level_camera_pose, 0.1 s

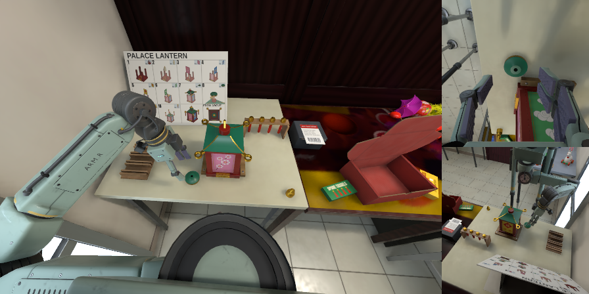R -130 459 289, 25 97 0, -3 1 100, 72. Base. Camera 547, 0 78 63, 100 0 0
R468615322525597500497501600072 B500500500

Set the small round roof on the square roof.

R469618322524597500497500600072
